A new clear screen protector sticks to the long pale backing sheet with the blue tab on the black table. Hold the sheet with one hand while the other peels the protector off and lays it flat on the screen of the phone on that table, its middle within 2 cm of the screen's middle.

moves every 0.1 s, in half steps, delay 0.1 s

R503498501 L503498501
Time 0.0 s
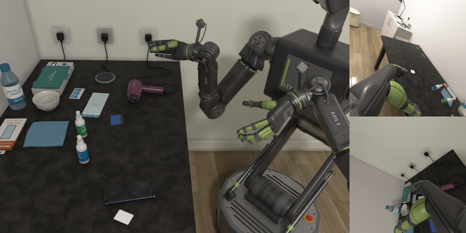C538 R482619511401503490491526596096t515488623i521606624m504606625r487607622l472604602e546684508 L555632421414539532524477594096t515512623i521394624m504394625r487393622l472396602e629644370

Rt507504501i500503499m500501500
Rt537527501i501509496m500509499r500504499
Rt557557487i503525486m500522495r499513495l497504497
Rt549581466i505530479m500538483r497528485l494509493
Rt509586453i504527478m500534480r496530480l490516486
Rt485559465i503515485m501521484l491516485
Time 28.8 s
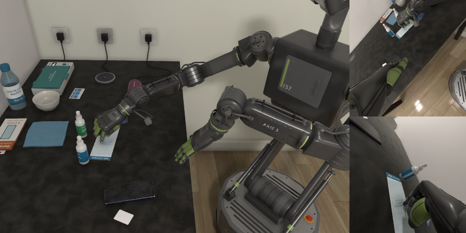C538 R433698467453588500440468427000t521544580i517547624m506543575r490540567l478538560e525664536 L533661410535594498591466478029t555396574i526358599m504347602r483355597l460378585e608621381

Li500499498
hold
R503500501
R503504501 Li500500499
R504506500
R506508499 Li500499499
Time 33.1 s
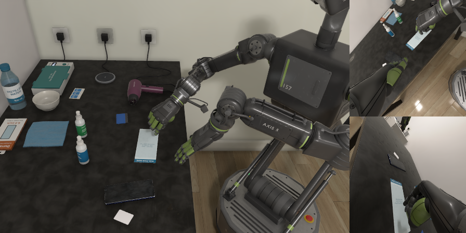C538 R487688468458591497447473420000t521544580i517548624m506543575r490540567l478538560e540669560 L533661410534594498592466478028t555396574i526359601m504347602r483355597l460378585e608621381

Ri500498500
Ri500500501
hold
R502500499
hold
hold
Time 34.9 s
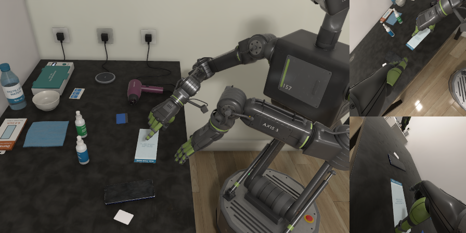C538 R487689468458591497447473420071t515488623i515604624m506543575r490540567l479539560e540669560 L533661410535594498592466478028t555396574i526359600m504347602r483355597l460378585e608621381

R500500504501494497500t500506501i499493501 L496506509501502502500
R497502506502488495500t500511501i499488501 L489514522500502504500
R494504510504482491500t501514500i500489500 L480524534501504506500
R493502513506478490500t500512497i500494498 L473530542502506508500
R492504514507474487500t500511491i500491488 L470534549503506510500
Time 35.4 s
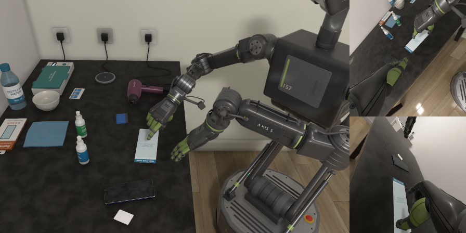C538 R486690470464593495456478413049t515503623i515590625m506543575r490540567l479539560e537662564 L528666417531595498592470475028t555396574i526359600m504347602r483355597l460378585e605625384

R492504514506472485500t501512483i501488482 L469536551503508510500
R490504515504470486500t501509486i501490485 L468538554503508510500
R490504515504470486500t500504492i501498493 L468540554501506511500
R491504517506472485500t499502499i500500501m500500499 L467538552501506511500e477514533
R493506516506472485500t500501500i500500499 L467538552503508510500e477498533
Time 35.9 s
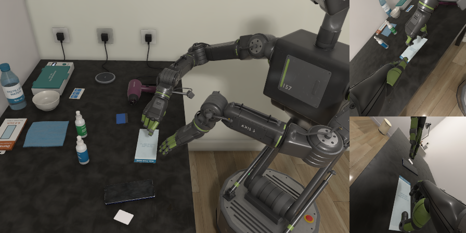C538 R483692474478597492479488403030t516516607i516578608m506543574r490540567l479539560e533652567 L518677431522597498593478469028t555396574i526359600m504347602r483355597l460378585e598631393

R492506514507470487500t500501499i500499499 L467538552503506510500e473494538
R491504512507470487500 L468540550503506510500e476500539
R492504511506470485500m500500501 L470544549502504508500
R493504513506470485500 L471544546501502506500
R492504511505474488500 L475542541
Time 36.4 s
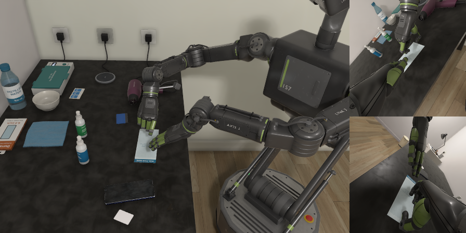C538 R481694478494600494506494400028t516517607i516577607m506543574r490540567l479539560e529654560 L508690445516599500592485464028t555396574i526359600m504347602r483355597l460378585e591633404

R494504510506478490500 L482536533501502502500
R497502506505484493500 L488526523
R499498503503490496500 L493516516
L498506505
hold
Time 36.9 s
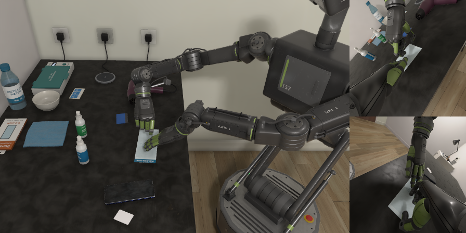C538 R480695479500600496518496402028t516517607i516577607m506543575r490540567l479539560e526655554 L504697451515599500592486463028t555396574i526359600m504347602r483355597l460378585e589637413

R503498501500500500500
L503498501
hold
L505500497
L508504493
L507506492498498501500
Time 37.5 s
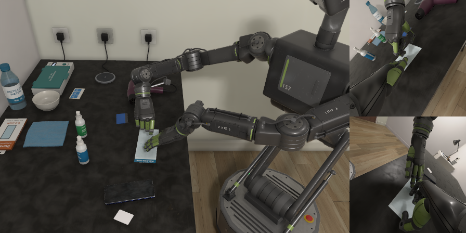C538 R480696479501600496518496402028t516517607i516577607m506543575r490540567l479539560e526655554 L505698450515599500592486463028t555396574i526359600m504347602r483355597l460378585e589638412

L503506494
L503506496
L503508498
L503508498
L502508499i500500499
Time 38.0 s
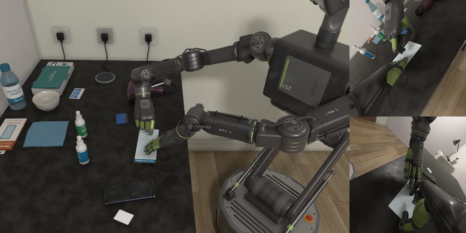C538 R480696479501600496518496402028t516517607i516577607m506543575r490540567l479539560e526655554 L505700449515599499592486464028t555396574i526359600m504347602r483355597l460378585e589639412

L503508501
L504510500i500500499m500501501
L502496499i501496495m500501502
Li501496494
L503496501
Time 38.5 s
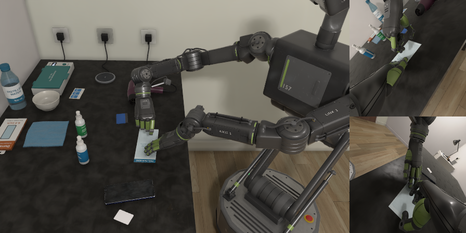C538 R480696479501600496518496402028t516517607i516577607m506543575r490540567l479539560e526655554 L505701449514599499592487464028t555396574i526360601m504346602r483355597l460378585e589640412

hold
Lm500501500
hold
L504500500m500501501
L506514499m500502502
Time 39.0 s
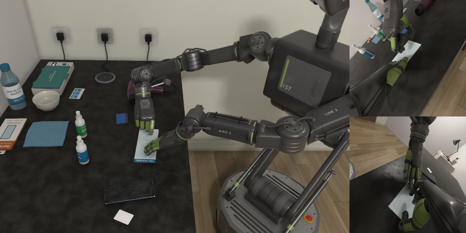C538 R480695479501600496518496402028t516517607i516577607m506543575r490540567l479539560e526655554 L505701449515599499592486464029t555396574i526359600m504346601r483355597l460378585e589640412

L506530499
L507538496m500502503
L509544495m500503504
L509546495i500499498r500502502
L511546496i500501500m500506508r499504504
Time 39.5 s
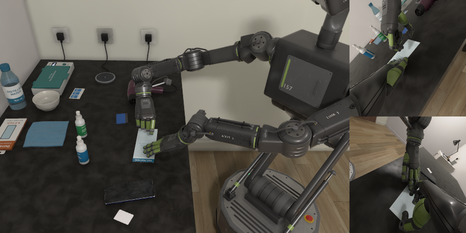C538 R480695479500600496518496402028t516517607i516577607m506543575r490540567l479539560e526655554 L504705449507600502593494464034t555396574i527354595m505340593r483351593l460378585e591644410

Li500504504m500508511r499505506
L512536493494500481500i500504504m500509512r499504505
L510536494i500505504m500510513r500505506
L510538494m500511514r500506507
Li501505503m500512515r500506508
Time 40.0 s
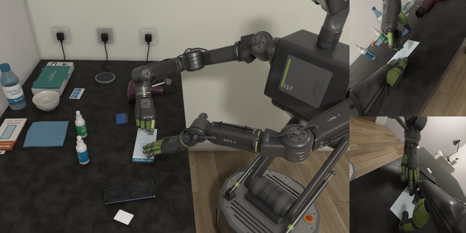C538 R480695480500600496518496402028t516517607i516577607m506543575r490540567l479539560e526655554 L504707450504600504593498464035t555396574i526354593m504340592r482351591l460378585e592645409

Li501503502m500514517r500507509
Li501504504m500515518
Li501504505m500516519r500509511
L512534493i501505505m500517520r500510511
R497504499 L512538493i501505506m500518521r500510512
R496510500 L512540493i501505506m500520521r500511512
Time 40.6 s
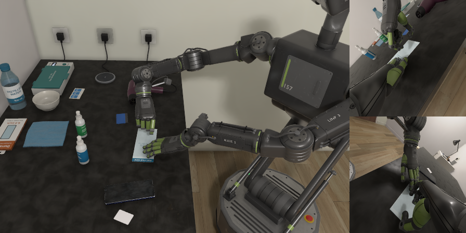C538 R480695480500600496518496402028t516517607i516577607m506543575r490540567l479539560e526655554 L504707450502600504593499464033t555396574i527355593m504340594r482352593l460378585e592646409

R494512501 L514542492i501505506m500522523r500511512
R493512504 Li501505506m501523523r501513513
R493512504 Li501505506m501523523r501513513
R494512501 L517544493i500505506
R494510501 Li500505506m500524523
